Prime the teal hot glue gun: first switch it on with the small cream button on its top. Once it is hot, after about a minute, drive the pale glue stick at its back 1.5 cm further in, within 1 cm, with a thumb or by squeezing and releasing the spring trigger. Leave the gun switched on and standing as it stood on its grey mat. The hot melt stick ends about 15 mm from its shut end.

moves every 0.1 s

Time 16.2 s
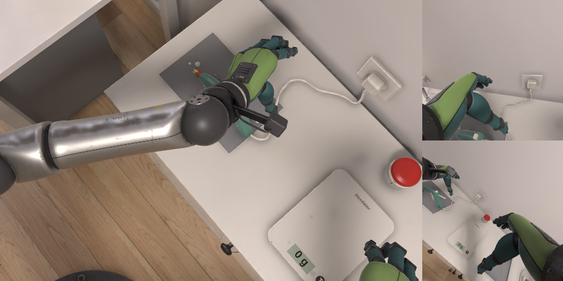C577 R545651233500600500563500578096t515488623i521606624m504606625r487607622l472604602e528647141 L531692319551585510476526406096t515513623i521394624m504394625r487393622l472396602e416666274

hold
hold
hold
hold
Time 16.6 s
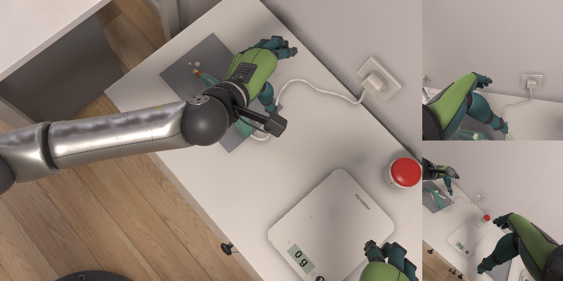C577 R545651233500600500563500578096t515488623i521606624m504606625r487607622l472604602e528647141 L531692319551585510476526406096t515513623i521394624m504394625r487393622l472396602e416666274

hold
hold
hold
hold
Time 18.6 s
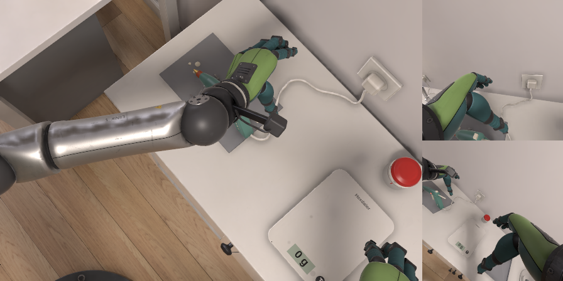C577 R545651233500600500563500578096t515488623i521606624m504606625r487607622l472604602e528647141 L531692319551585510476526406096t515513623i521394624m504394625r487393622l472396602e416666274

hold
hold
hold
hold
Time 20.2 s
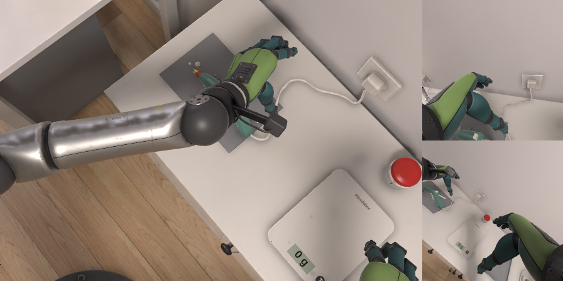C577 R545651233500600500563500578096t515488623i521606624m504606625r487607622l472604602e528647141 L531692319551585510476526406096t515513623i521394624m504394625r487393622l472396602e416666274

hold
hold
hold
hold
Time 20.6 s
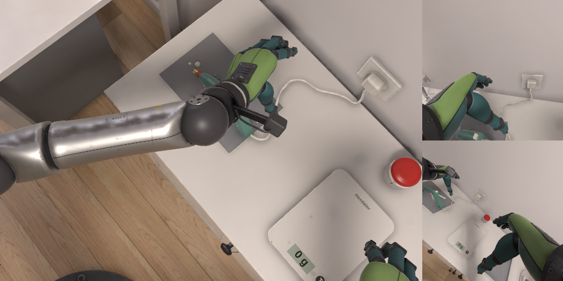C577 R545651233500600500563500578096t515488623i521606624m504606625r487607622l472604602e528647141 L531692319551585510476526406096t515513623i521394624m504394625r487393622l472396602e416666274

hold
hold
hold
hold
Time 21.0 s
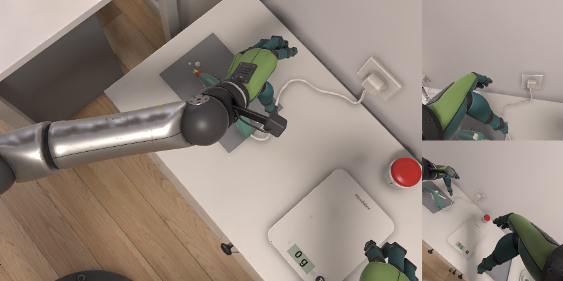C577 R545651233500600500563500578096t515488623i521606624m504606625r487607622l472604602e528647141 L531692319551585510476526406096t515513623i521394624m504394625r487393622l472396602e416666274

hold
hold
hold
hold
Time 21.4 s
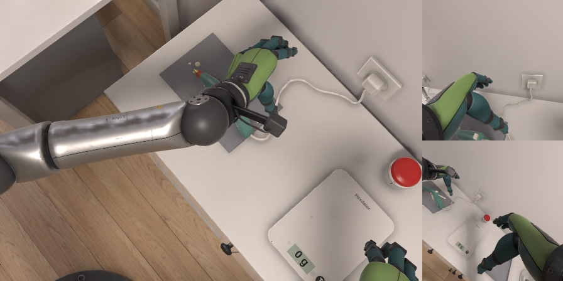C577 R545651233500600500563500578096t515488623i521606624m504606625r487607622l472604602e528647141 L531692319551585510476526406096t515513623i521394624m504394625r487393622l472396602e416666274

hold
hold
hold
hold
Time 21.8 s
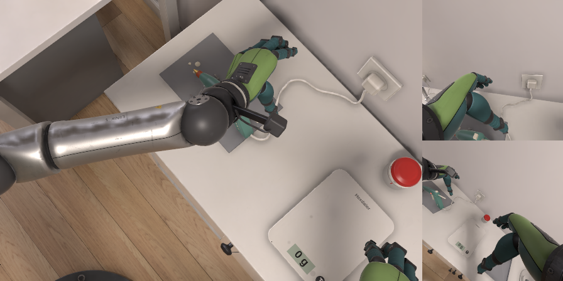C577 R545651233500600500563500578096t515488623i521606624m504606625r487607622l472604602e528647141 L531692319551585510476526406096t515513623i521394624m504394625r487393622l472396602e416666274

hold
hold
hold
hold
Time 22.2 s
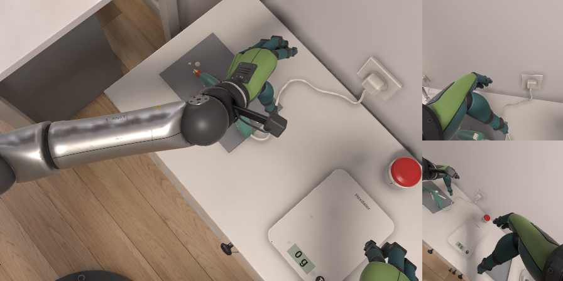C577 R545651233500600500563500578096t515488623i521606624m504606625r487607622l472604602e528647141 L531692319551585510476526406096t515513623i521394624m504394625r487393622l472396602e416666274

hold
hold
hold
hold
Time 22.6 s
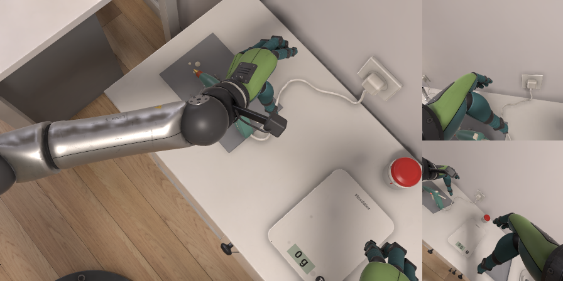C577 R545651233500600500563500578096t515488623i521606624m504606625r487607622l472604602e528647141 L531692319551585510476526406096t515513623i521394624m504394625r487393622l472396602e416666274

hold
hold
hold
hold
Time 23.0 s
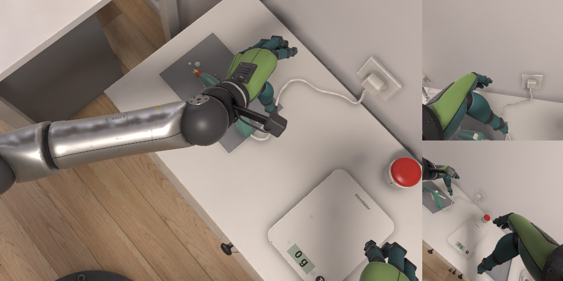C577 R545651233500600500563500578096t515488623i521606624m504606625r487607622l472604602e528647141 L531692319551585510476526406096t515513623i521394624m504394625r487393622l472396602e416666274

hold
hold
hold
hold
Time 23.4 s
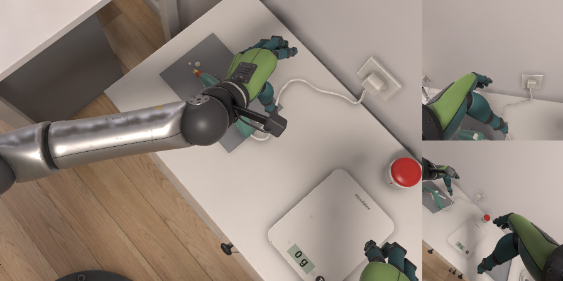C577 R545651233500600500563500578096t515488623i521606624m504606625r487607622l472604602e528647141 L531692319551585510476526406096t515513623i521394624m504394625r487393622l472396602e416666274

hold
hold
hold
hold
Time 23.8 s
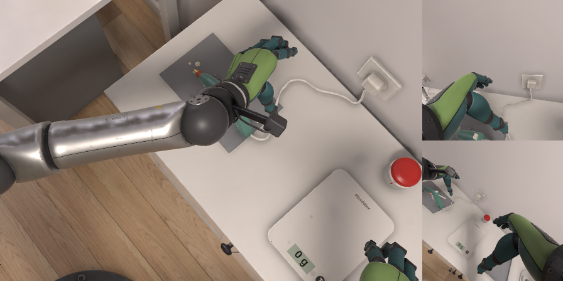C577 R545651233500600500563500578096t515488623i521606624m504606625r487607622l472604602e528647141 L531692319551585510476526406096t515513623i521394624m504394625r487393622l472396602e416666274

hold
hold
hold
hold
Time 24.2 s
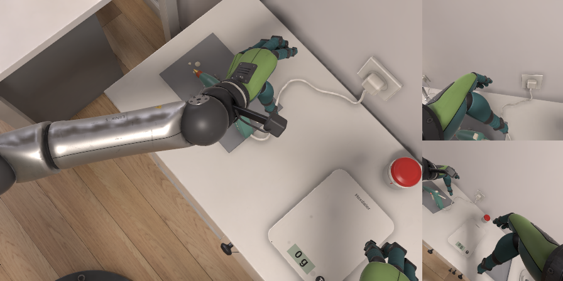C577 R545651233500600500563500578096t515488623i521606624m504606625r487607622l472604602e528647141 L531692319551585510476526406096t515513623i521394624m504394625r487393622l472396602e416666274

hold
hold
hold
hold
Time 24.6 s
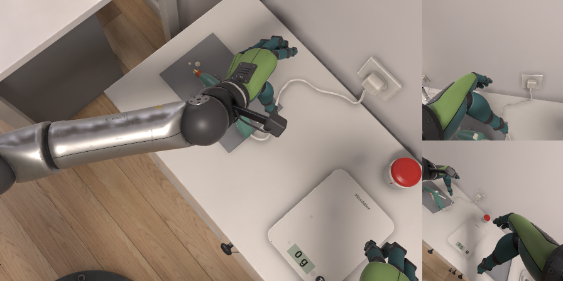C577 R545651233500600500563500578096t515488623i521606624m504606625r487607622l472604602e528647141 L531692319551585510476526406096t515513623i521394624m504394625r487393622l472396602e416666274

hold
hold
hold
hold
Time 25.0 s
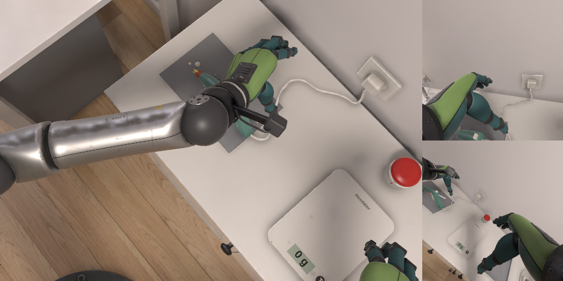C577 R545651233500600500563500578096t515488623i521606624m504606625r487607622l472604602e528647141 L531692319551585510476526406096t515513623i521394624m504394625r487393622l472396602e416666274

hold
hold
hold
hold
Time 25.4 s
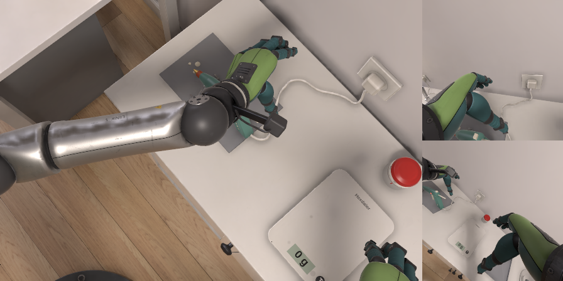C577 R545651233500600500563500578096t515488623i521606624m504606625r487607622l472604602e528647141 L531692319551585510476526406096t515513623i521394624m504394625r487393622l472396602e416666274

hold
hold
hold
hold
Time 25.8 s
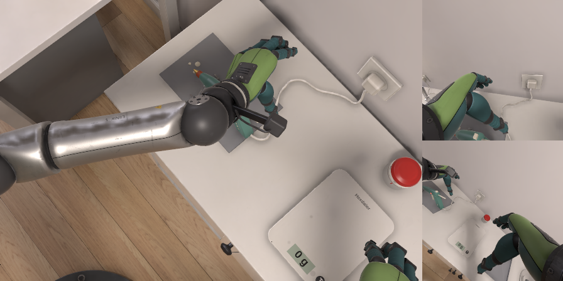C577 R545651233500600500563500578096t515488623i521606624m504606625r487607622l472604602e528647141 L531692319551585510476526406096t515513623i521394624m504394625r487393622l472396602e416666274

hold
hold
hold
hold
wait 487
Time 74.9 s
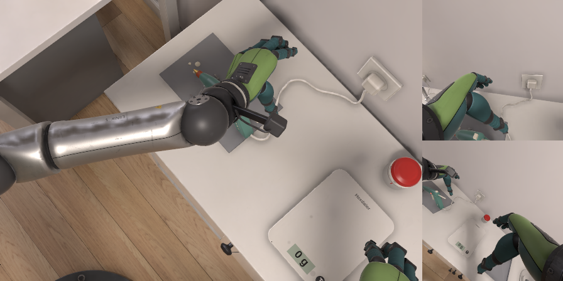C577 R545651233500600500563500578096t515488623i521606624m504606625r487607622l472604602e528647141 L531692319551585510476526406096t515513623i521394624m504394625r487393622l472396602e416666274

hold
L499501499
L498504496
L496509493e494504502
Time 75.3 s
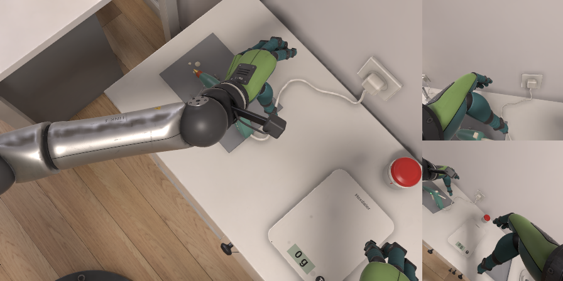C577 R545651233500600500563500578096t515488623i521606624m504606625r487607622l472604602e528647141 L531693318551585510476526406096t515513623i521394624m504394625r487393622l472396602e416667274

L493515493
L491518495
L492516499
L494511503
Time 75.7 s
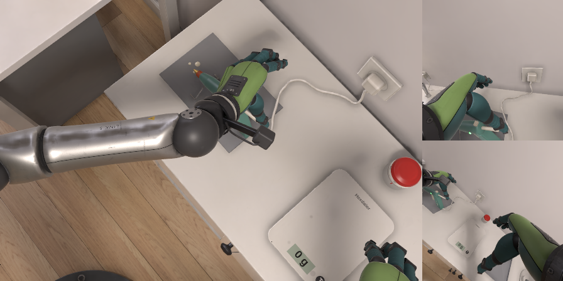C577 R545651233500600500563500578096t515488623i521606624m504606625r487607622l472604602e528647141 L527700316551585510476526406096t515513623i521394624m504394625r487393622l472396602e412670275

L497506504
L498503502
hold
L500501500
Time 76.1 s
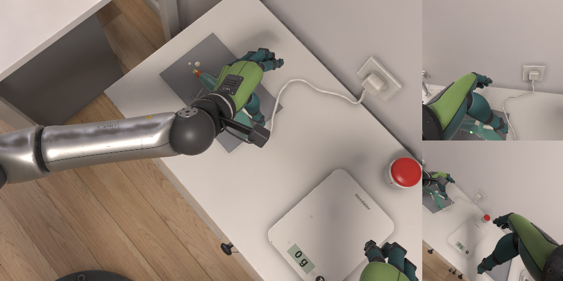C577 R545651233500600500563500578096t515488623i521606624m504606625r487607622l472604602e528647141 L526701317551585510476526406096t515513623i521394624m504394625r487393622l472396602e411671275

L500502501
hold
L499501500
hold
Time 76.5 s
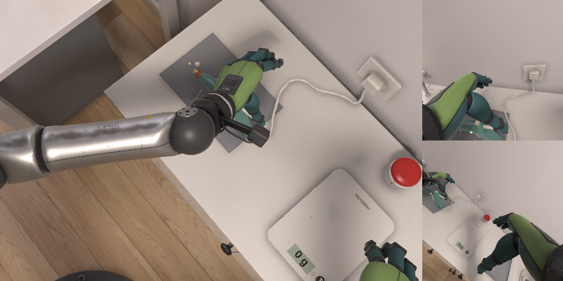C577 R545651233500600500563500578096t515488623i521606624m504606625r487607622l472604602e528647141 L526702318551585510476526406096t516513623i521394624m504394625r487393622l472396602e411671275

L499501501
hold
L499501501t499499500
hold
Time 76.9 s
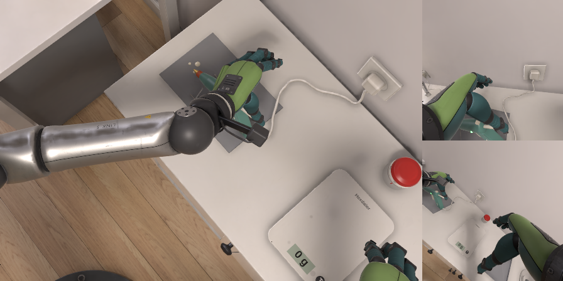C577 R545651233500600500563500578096t515488623i521606624m504606625r487607622l472604602e528647141 L526702318551585510476526406096t516513623i521394624m504394625r487393622l472396602e411672275

L499501501t498499500
L499502501
Lt497499500
L499502501
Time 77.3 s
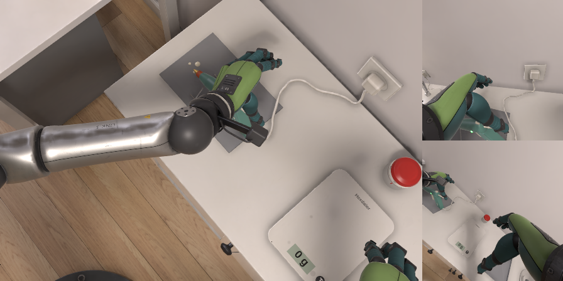C577 R545651233500600500563500578096t515488623i521606624m504606625r487607622l472604602e528647141 L526702318551585510476526406096t517513623i521394624m504394625r487393622l472396602e410672275

hold
L499502502500500500500t496498500
Lt495498500
L499502501
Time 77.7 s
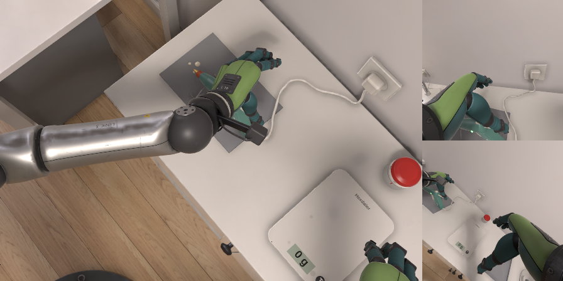C577 R545651233500600500563500578096t515488623i521606624m504606625r487607622l472604602e528647141 L525703318551585510476525406096t517513622i521394624m504394625r487393622l472396602e410672275

L499502501
Lt495498500
L499502502t495498500
Lt496497500
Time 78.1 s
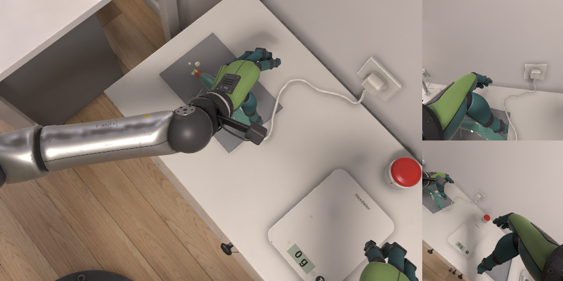C577 R545651233500600500563500578096t515488623i521606624m504606625r487607622l472604602e528647141 L525703318552585510476525406096t515512622i521394624m504394625r487393622l472396602e410672275

L499502501t496497500
L499503501t496495500
Lt495495501
L499502502t494496501
